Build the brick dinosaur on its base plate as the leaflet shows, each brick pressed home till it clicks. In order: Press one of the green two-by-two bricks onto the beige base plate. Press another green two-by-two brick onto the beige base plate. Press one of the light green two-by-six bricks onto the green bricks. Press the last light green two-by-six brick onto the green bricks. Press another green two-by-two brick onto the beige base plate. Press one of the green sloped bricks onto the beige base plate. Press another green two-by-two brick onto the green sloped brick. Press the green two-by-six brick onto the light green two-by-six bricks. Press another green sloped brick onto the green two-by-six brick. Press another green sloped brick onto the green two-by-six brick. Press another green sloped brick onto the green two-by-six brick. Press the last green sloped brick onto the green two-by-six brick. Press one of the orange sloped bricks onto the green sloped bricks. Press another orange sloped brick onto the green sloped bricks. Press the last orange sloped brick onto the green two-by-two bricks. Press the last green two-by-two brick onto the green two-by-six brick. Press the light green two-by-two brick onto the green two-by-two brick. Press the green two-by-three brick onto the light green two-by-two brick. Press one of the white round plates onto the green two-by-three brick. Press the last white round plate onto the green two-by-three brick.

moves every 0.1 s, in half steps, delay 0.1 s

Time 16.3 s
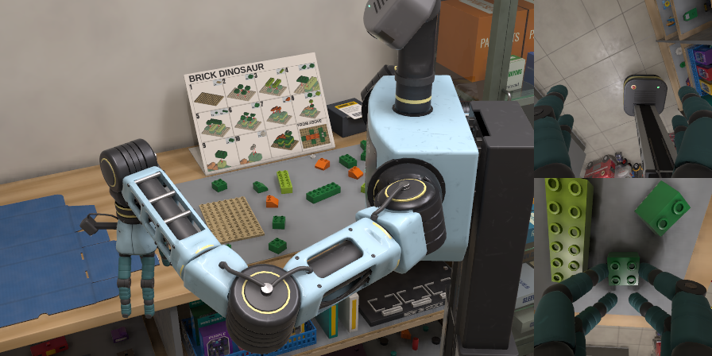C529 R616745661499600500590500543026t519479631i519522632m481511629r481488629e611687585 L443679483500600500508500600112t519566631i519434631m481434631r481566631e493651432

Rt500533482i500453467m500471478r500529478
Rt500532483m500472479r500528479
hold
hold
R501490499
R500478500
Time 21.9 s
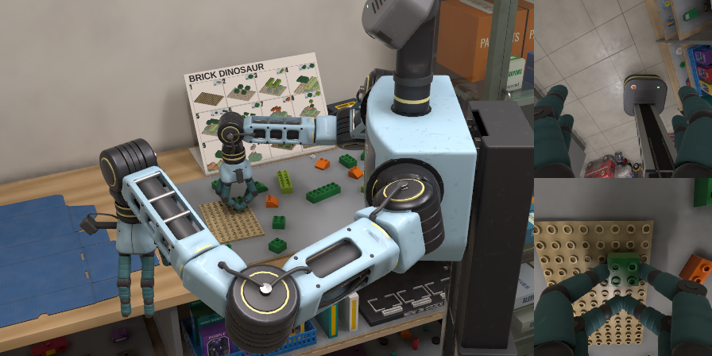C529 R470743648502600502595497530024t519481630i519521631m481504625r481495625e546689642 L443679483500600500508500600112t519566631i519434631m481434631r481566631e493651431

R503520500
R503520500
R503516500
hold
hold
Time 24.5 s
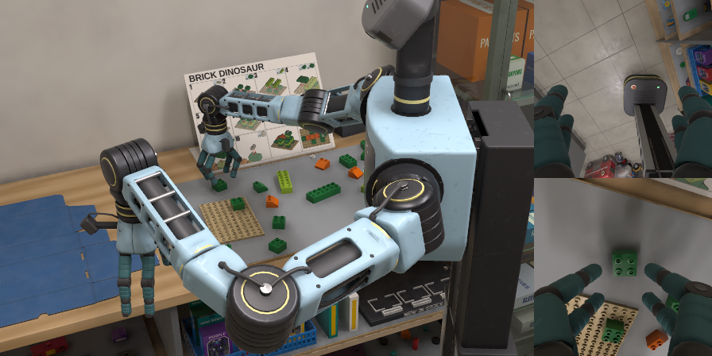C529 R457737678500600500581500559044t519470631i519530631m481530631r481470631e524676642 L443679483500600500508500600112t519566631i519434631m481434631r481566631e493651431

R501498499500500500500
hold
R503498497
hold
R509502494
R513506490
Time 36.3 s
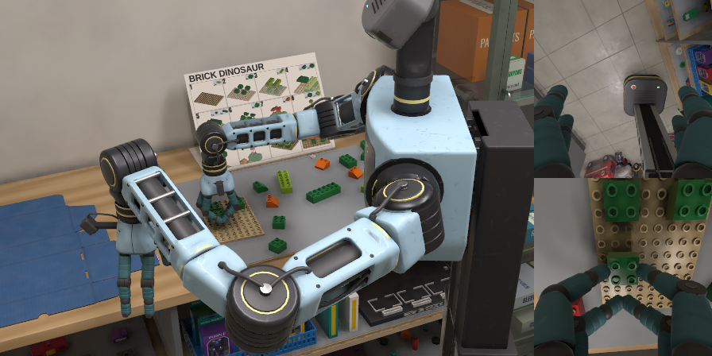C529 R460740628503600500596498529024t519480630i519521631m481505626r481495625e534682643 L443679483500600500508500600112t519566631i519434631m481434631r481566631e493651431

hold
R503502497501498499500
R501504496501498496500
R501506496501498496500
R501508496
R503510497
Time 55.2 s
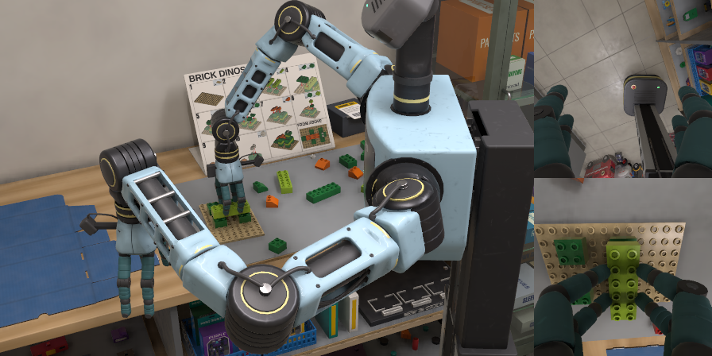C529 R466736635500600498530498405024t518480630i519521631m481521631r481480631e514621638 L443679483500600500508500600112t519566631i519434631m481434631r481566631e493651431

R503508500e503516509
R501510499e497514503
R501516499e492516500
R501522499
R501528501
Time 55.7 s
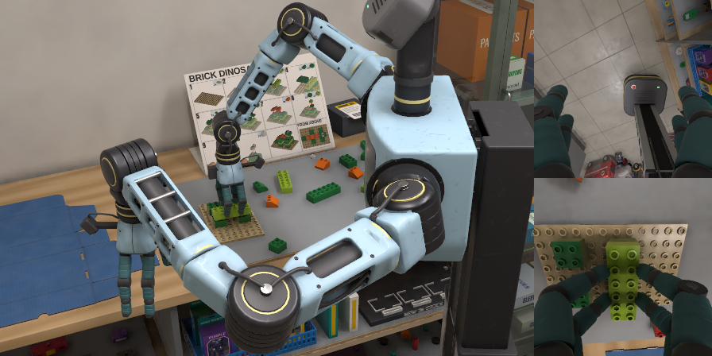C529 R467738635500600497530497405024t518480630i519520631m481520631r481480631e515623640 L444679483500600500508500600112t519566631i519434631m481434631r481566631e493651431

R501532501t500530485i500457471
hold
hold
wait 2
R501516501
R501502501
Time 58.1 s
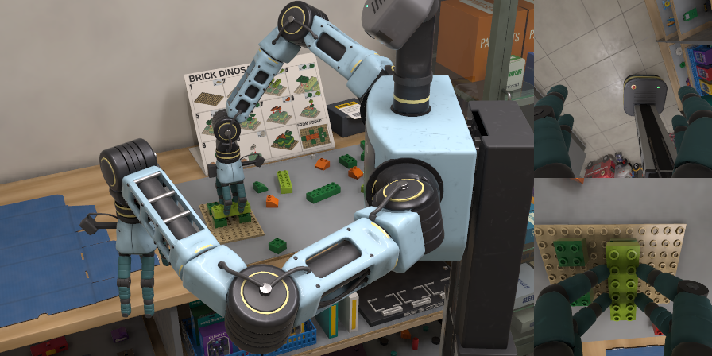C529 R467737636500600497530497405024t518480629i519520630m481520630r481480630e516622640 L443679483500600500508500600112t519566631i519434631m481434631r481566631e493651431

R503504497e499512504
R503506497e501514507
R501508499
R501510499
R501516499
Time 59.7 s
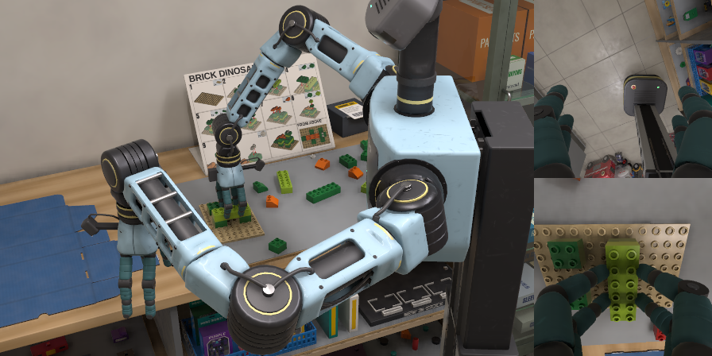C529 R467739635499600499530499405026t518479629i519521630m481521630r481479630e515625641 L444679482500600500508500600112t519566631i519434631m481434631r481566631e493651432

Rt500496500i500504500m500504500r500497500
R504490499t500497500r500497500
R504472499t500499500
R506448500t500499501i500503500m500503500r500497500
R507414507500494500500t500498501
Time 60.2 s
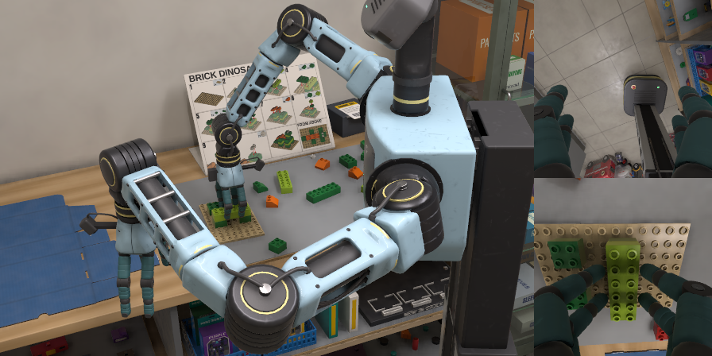C529 R467739635499600499530499405035t518474630i519525630m481525630r481475630e516623641 L443679483500600500508500600112t519566631i519434631m481434631r481566631e493651431

R515390519500484500500t500497501i500504500m500504500r500496500
R535382550501460499500t500497501i500503501m500503501r500497501
R559394583501432499500
R584426617501404499500
R602466641501384499500t500499500
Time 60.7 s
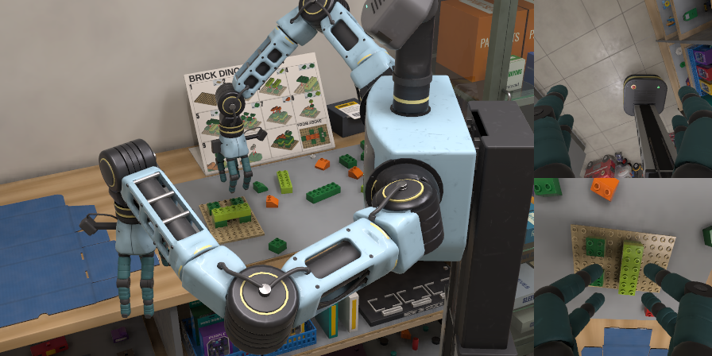C529 R469721640499600499541500409042t518471631i519529631m481529631r481471631e530614646 L443679483500600500508500600112t519566631i519434631m481434631r481566631e493651431

R610514652503372497500
R615556654503368497500
R608592644503374497500
R596612627504388499500
R574608595504416499500
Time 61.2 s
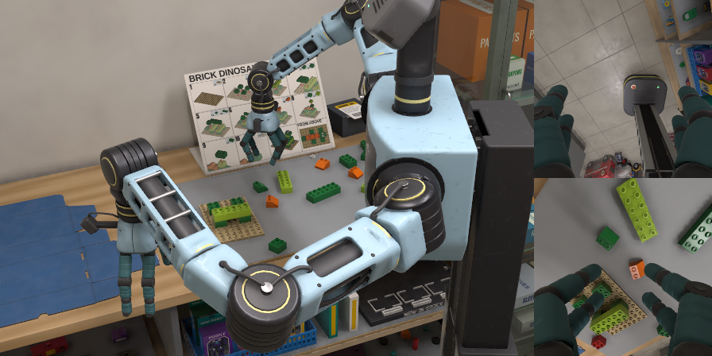C529 R490721671499600498596501473044t518470631i519530631m481530631r481470631e553624656 L444679483500600500508500600112t519566631i519434631m481434631r481566631e493651431

R552592561504446499500
R531560531504472499500
hold
hold
hold
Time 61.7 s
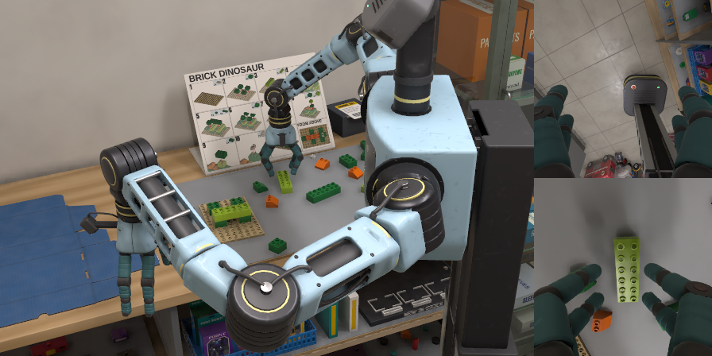C529 R499737684500600499599500511044t518470631i519530631m481530631r481470631e555636659 L443679483500600500508500600112t519566631i519434631m481434631r481566631e493651431

hold
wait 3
R501496499
R500496497
hold
hold
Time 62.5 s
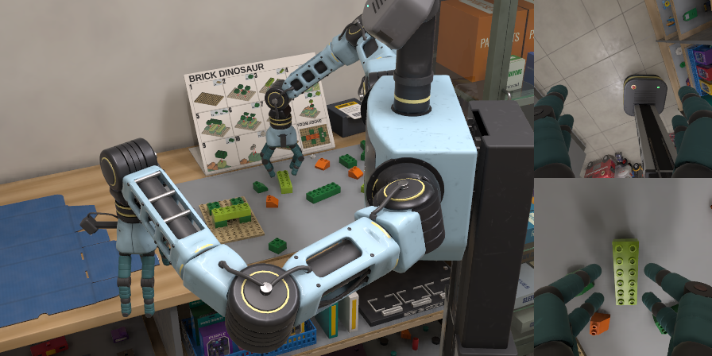C529 R500737684500600500599500512044t518470631i519530631m481530631r481470631e555636659 L443679483500600500508500600112t519566631i519434631m481434631r481566631e493651431

hold
R506500494500498500500
R511504492500496500500
R511514492
R509524494t500501500i500498500m500498500r500502500
R506532497t500505499i500492498m500492498r500508498
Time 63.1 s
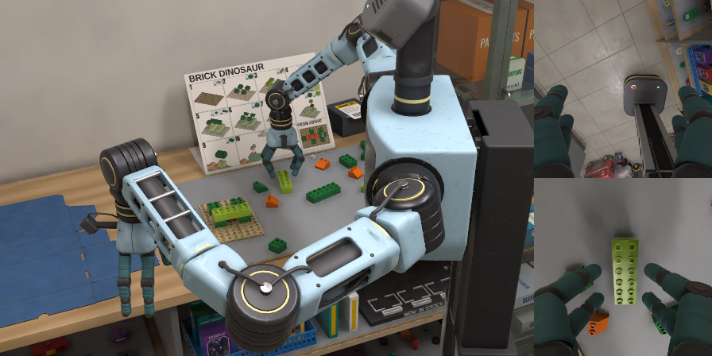C529 R500738683500600500599500513044t518470631i519530631m481530631r481470631e555636659 L443679483500600500508500600112t519566631i519434631m481434631r481566631e493651431

R504534499t500504500i500496500m500496500r500504500
R504526499t500510498i500484496m500485496r500515496
R503518497t500500501i500499500m500499500r500501500
Rt500499501i500502501m500502501r500498501
Ri500506501m500506501r500495501
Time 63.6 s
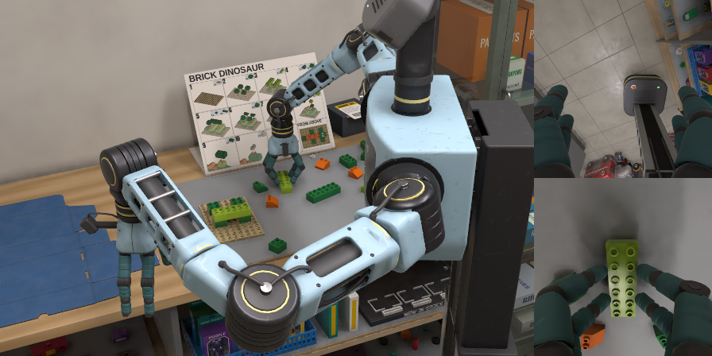C529 R501744683500600500599500513028t518477630i519521630m481521630r481478630e556641659 L443679483500600500508500600112t519566631i519434631m481434631r481566631e493651431

R501502499i500504501m500505501r500496501
Rt500507499i500495500m500495500r500505500
Rt500512499i500488500m500489500r500511500
Rt500511500m500488500r500512500
Rt500505498i500491497m500492497r500508497
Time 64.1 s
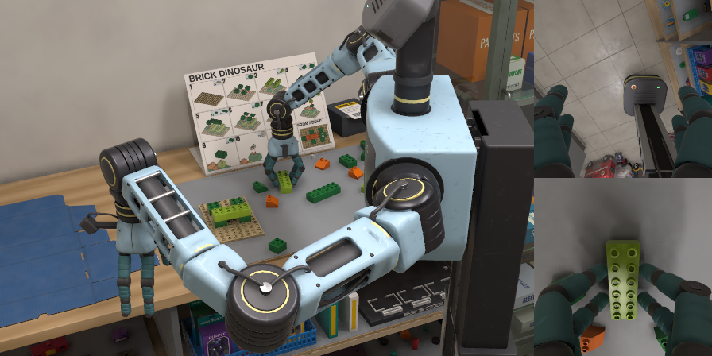C529 R501745683500600500599500513028t518479631i519523631m481523631r481477631e556642659 L443679483500600500508500600112t519566631i519434631m481434631r481566631e493651432

Rt500517492i500473487m500474488r500526488
Rt500528484i500458473m500459474r500540474
Rt500531482i500455469m500456470r500543470
Rt500530484i500456470m500457471r500542472
hold
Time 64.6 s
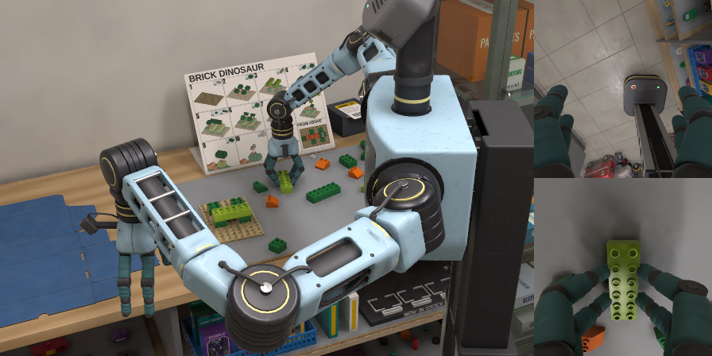C529 R501745683500600500599500513024t518481630i519521631m481521631r481480630e556642659 L443679483500600500508500600112t519566631i519434631m481434631r481566631e493651431

Rt500529485
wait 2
R500482497
R497466494500504500500
R482440481500520500500
R462424464500540500500
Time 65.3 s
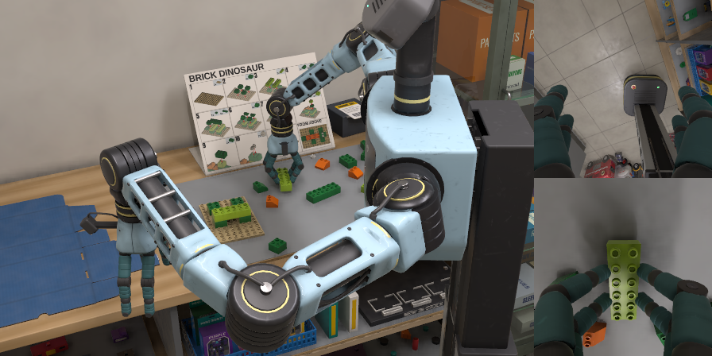C529 R500742683500600500599500512024t518481630i519521631m481521631r481480630e556640659 L443679483500600500508500600112t519566631i519434631m481434631r481566631e493651431

R435424443500566500500e486476497
R414434424499586499500e491532503
R412452421499592499500e516634502
R423468433500586500500e516680493
R434482447501578501500
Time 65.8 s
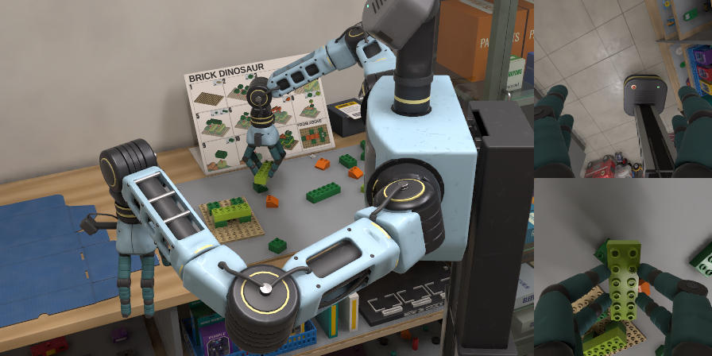C529 R488730672501600499596499472024t518481630i519521631m481521631r481480630e555640659 L443679483500600500508500600112t519566631i519434631m481434631r481566631e493651431

R440492450501572501500
R435498443500568500500
R419506429500580500500
R403514416499594499500
R409524421500590500500
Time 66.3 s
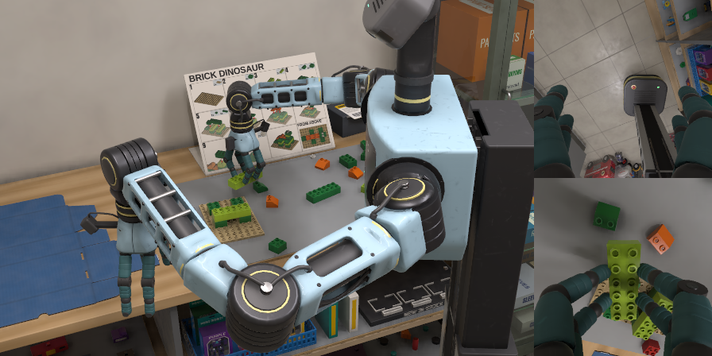C529 R473729660501600499565499424024t518481630i519521631m481521631r481480630e551667655 L443679483500600500508500600112t519566631i519434631m481434631r481566631e493651431

R430530437500570500500
R459532461501544501500
R483528480
R496518493
hold
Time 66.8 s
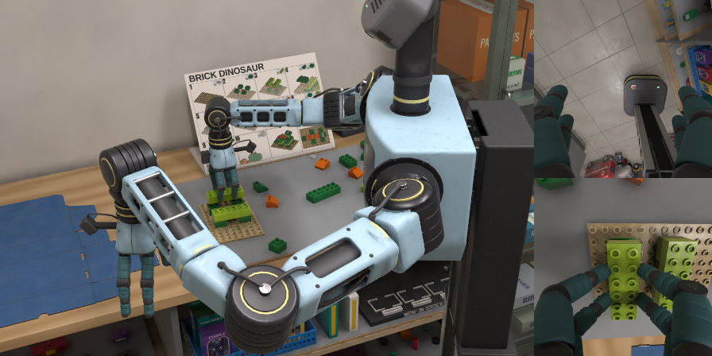C529 R462735650501600499531499405024t518481630i519521631m481521631r481480630e538678647 L443679483500600500508500600112t519566631i519434631m481434631r481566631e493651431

hold
R501500499
hold
Rt500528486i500456469m500456470
hold
R503500500497500500500
R504504501497498500500
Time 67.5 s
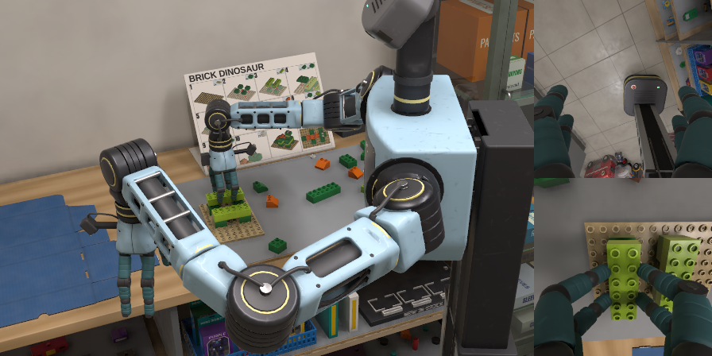C529 R461736650500600499530499405024t518481630i519521631m481521631r481480630e538679646 L443679483500600500508500600112t519566631i519434631m481434631r481566631e493651431

R504506501
R503508500497498500500
R504508499
R503510497
R501516499
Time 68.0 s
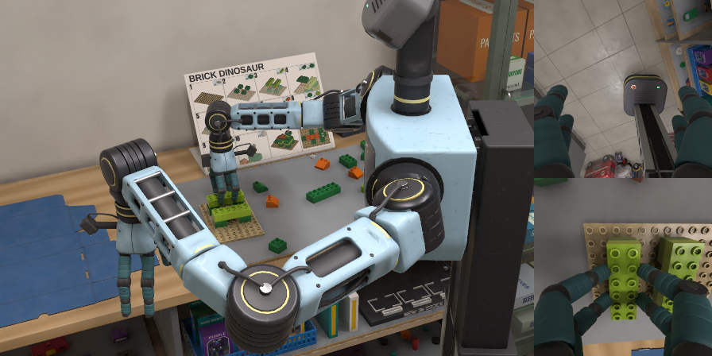C529 R462737651500600497531497405024t518481630i519521631m481521631r481480630e538679646 L443679483500600500508500600112t519566631i519434631m481434631r481566631e493651431

R501522499
R503526500
R503528500
R501528501t500529485i500456471m500457472r500542472
R501526501
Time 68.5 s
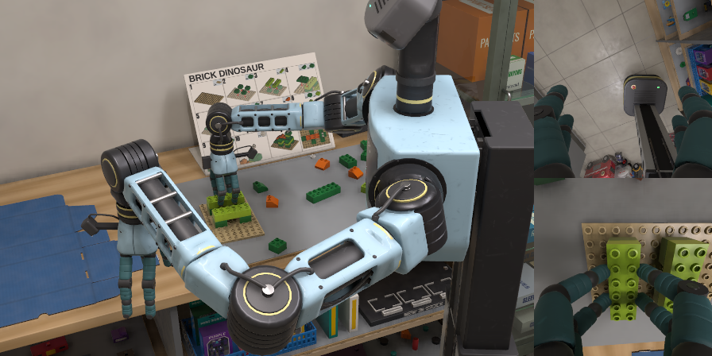C529 R462739651500600497531497405024t518481630i519521631m481521631r481480630e538680646 L444679482500600500508500600112t519566631i519434631m481434631r481566631e493651431

hold
hold
hold
R503514500t500517493i500473488m500473488r500526488
R503506500500500500500t500502499i500497499m500497499r500503499
R503502500t500498500i500502500m500502500r500498500
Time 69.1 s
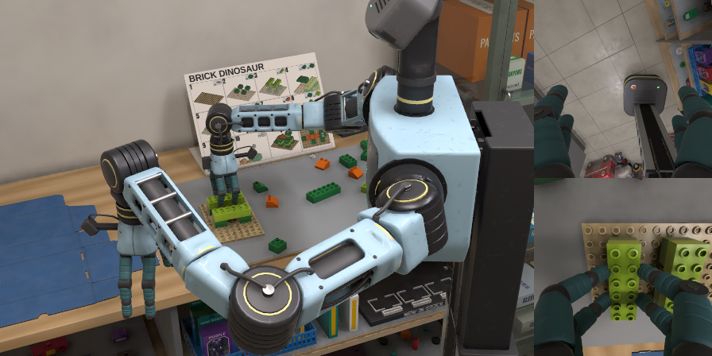C529 R462739651500600497531497405024t518481630i519521631m481521631r481480630e538680646 L444679482500600500508500600112t519566631i519434631m481434631r481566631e493651432

R504498499t500496500i500504500m500504500r500496500
Rt500493501i500505500m500506500r500493500
R504492499t500492501i500506500m500506500r500492500
R504476499t500495501i500504500r500495500
R503458497m500502500
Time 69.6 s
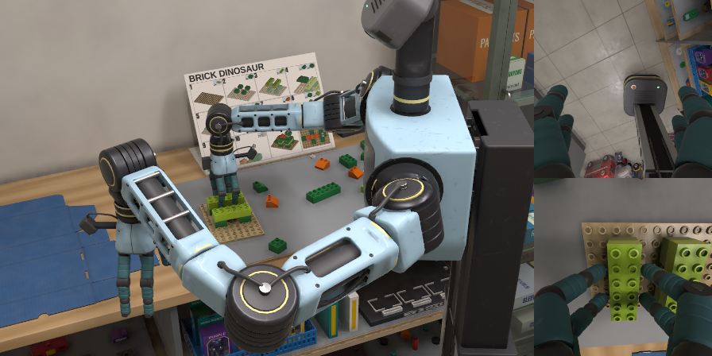C529 R462739651500600497531497405035t518475630i519526631m481526631r481475630e539680646 L443679483500600500508500600112t519566631i519434631m481434631r481566631e493651431

R501440499
R501432499e496488507
R501446499
hold
R501488499
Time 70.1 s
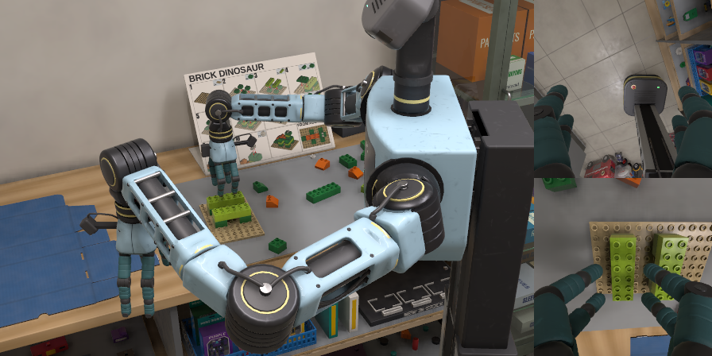C529 R462729651499600497531497405041t518471631i519529631m481529631r481471630e539677648 L443679483500600500508500600112t519566631i519434631m481434631r481566631e493651431

R501498499
hold
hold
hold
B499500500
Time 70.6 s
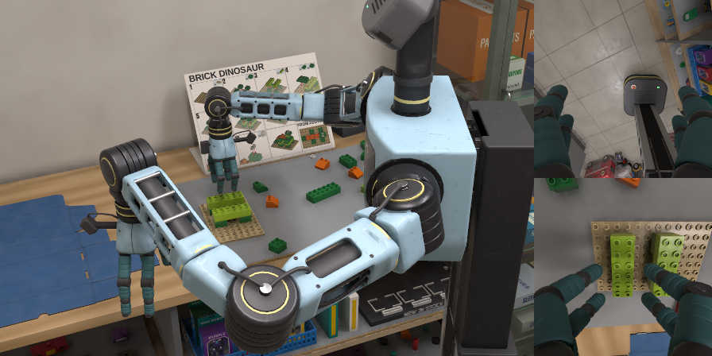C529 R462728651500600497531497405041t518471631i519529631m481529631r481471630e539677648 L443679483500600500508500600112t519566631i519434631m481434631r481566631e493651431

B491496501
B478490504
R510498501 B464483506
B456480507
B454479508
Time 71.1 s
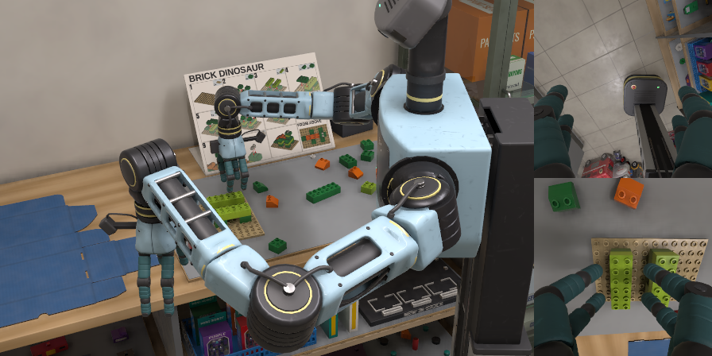C529 R470728653500600497532497405041t518471631i519529631m481529631r481471630e547677651 L454679485501600500507500600112t519566631i519434631m481434631r481566631e503651433

B459481507
B470486505
B486494502
hold
hold
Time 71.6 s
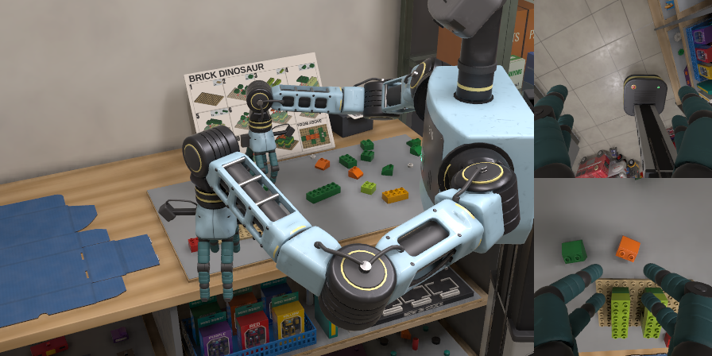C529 R486728658499600496534497406041t518471631i519529631m481529631r481471630e562677657 L473678490500600500505500600112t519566631i519434631m481434631r481566631e523651440

hold
hold
hold
hold
hold
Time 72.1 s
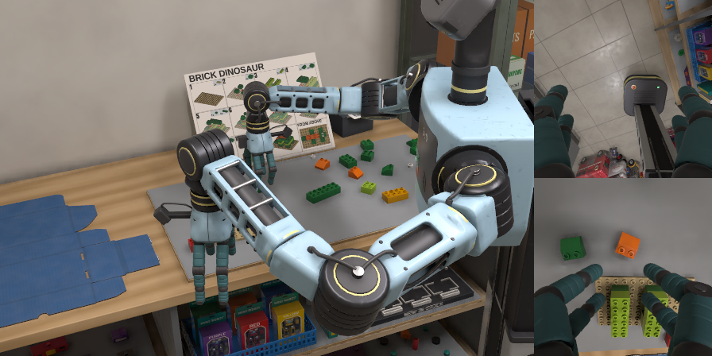C529 R485728657500600497534497406041t518471631i519529631m481529631r481471630e562677657 L472678489500600500505500600112t519566631i519434631m481434631r481566631e523651439

hold
hold
hold
hold
hold
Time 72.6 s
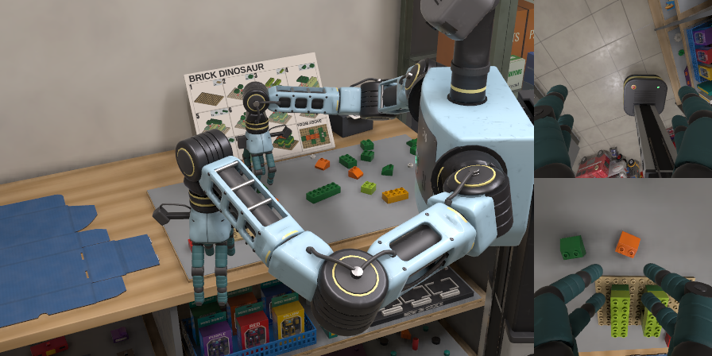C529 R485728657500600497534497406041t518471631i519529631m481529631r481471630e562677657 L471679489500600500505500600112t519566631i519434631m481434631r481566631e523651439

hold
R501498499t500499500i500501500m500501500r500499500
R507496501500496500500
R525494514500482500500
R549494533500462500500
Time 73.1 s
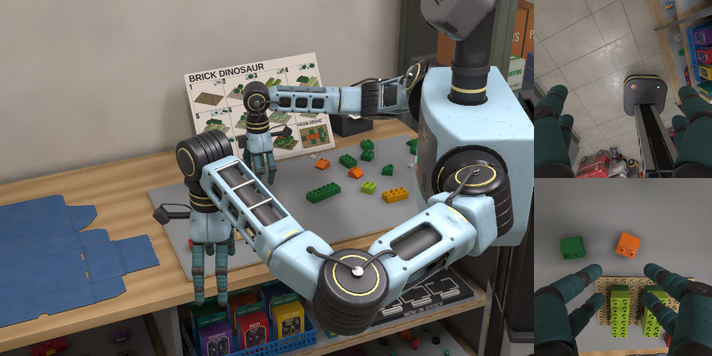C529 R485728657500600497534497406042t518471631i519530631m481529631r481471630e562677657 L471679489500600500505500600112t519566631i519434631m481434631r481566631e523651439

R587496560501434501500
R615496580501410501500
R617494582503408500500e590360555
R600492565501416499500e545300543
R580492550501428499500e501288518
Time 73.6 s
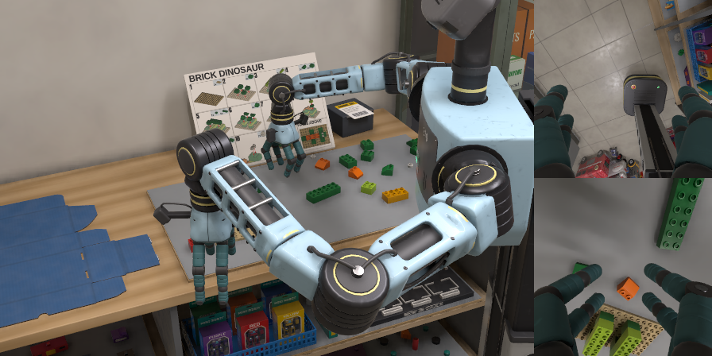C529 R501728669500600498570498428043t518471631i519530631m481530631r481471630e577663666 L471679489500600500505500600112t519566631i519434631m481434631r481566631e523651439

R575494547501436499500
R590494563500428500500
R621494586500408500500
R648494605501388501500
R663494615501376501500
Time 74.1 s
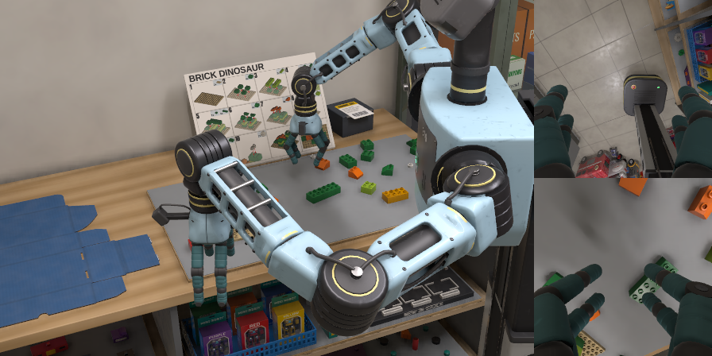C529 R520727683502600499598498481043t518470631i519530631m481530631r481471630e578629667 L471679489500600500505500600112t519566631i519434631m481434631r481566631e523651439

R664496616501370501500
R666500615500368500500
R660508609500372500500
R653518605500378500500
R629528586501396501500
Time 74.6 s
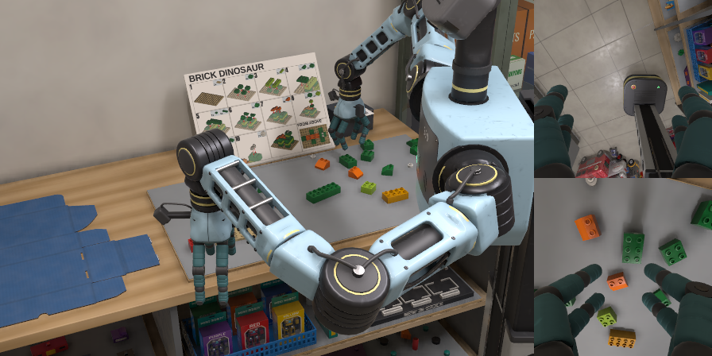C529 R551728706500600499579500562043t518470631i519530631m481530631r481471630e590622664 L471679489500600500505500600112t519566631i519434631m481434631r481566631e523651439

R598536563503420500500
R562536537503448500500
R532532519
R513520507
R504512501
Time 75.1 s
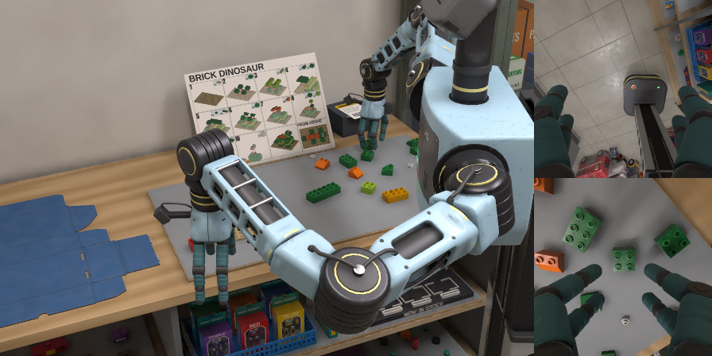C529 R566734716499600500545501589043t518470631i519530631m481530631r481471630e594628666 L472679489500600500505500600112t519566631i519434631m481434631r481566631e523651439

hold
hold
R503498497
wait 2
R504508496
R507524493499500499500t500501500i500499500m500499500
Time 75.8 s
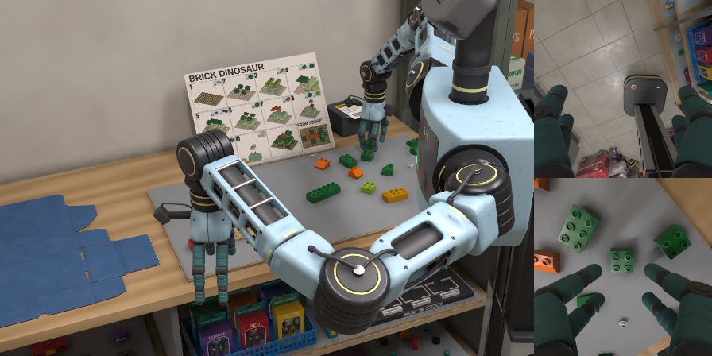C529 R566735717500600500544500590043t518470631i519530631m481530631r481471630e594630666 L471679489500600500505500600112t519566631i519434631m481434631r481566631e523651439

R507540493t500503500i500495500m500495500r500504500
R506548494t500509498i500486497m500486497r500514497
R503542497501498499500t500505499i500492499m500492499r500507499
R503530497t500516496i500477492m500477492r500523493
R501516496t500497502i500505502m500505502r500495502
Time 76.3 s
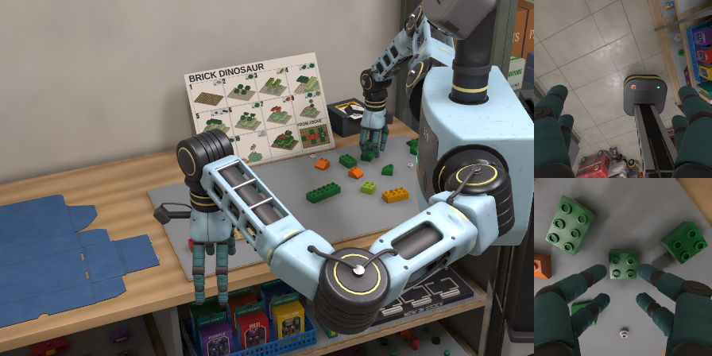C529 R567742716500600499544501590028t518477630i519521629m481521630r481479629e592634667 L471679489500600500505500600112t519566631i519434631m481434631r481566631e523651439

R501508496t500495502m500508502
Rt500493502i500510503
Rt500499501i500505502m500504502r500496502
Rt500512500i500501500m500490500r500510500
Rt500510497i500485496m500486496r500514496
